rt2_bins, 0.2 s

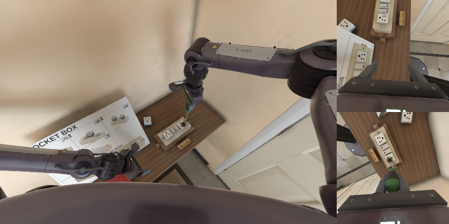R 544 -65 211, 0 0 -100, 93 36 0, 29. L 293 138 91, 32 -37 -87, -75 -66 0, 88. Base. Head 4 57. Camera 127 7 776, 55 4 -84, 7 -100 0

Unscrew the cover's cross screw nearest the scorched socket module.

0 128 128 129 128 128 42 255 128 128 128 128 128 128 50 128 128 128 128 128
